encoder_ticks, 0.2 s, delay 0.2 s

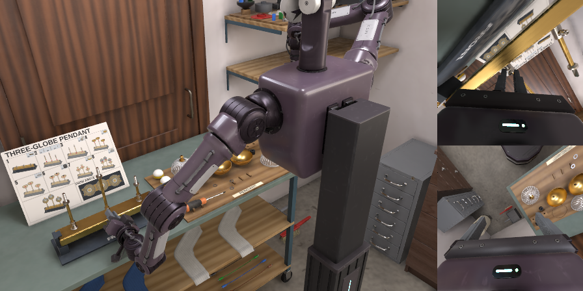R joints -24 129 23 109 -76 32 156, 424 -368 365, -7 -3 -100, 48 88 -6, 110. L joints 4 57 -66 60 65 11 39, 493 499 95, 100 1 0, -1 71 70, 15. Torso joints 856. Base. Camera -572 752 933, 72 -50 -49, -59 -81 -4
1777,3517,2306,3287,1188,2410,3827,110,2097,2692,1303,2726,2782,2177,2497,15,856,0,0,2048

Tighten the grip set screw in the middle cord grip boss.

1777,3517,2306,3287,1188,2410,3827,110,2098,2696,1300,2730,2780,2174,2490,0,856,0,0,2048
